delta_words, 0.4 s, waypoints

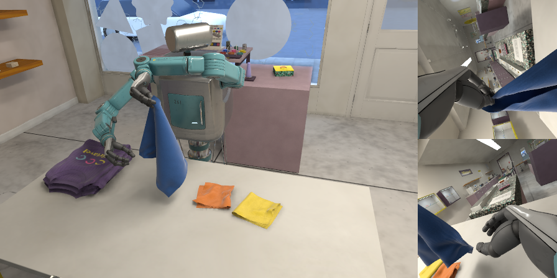R -349 637 1029, 90 31 -30, -32 0 -95, 27, tips 15 26 124, 21 68 125, 4 68 125. L -217 393 995, 66 43 -62, 61 18 77, 0, tips 13 -42 124, 22 -49 125, 3 -49 125. Base. Camera 1618, -2 48 88, 100 4 0

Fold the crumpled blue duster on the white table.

R right 0 close 1t500501500i500500500m500500500 L right 0 tipaway 0t507465481i496523488m501512493 B500500500
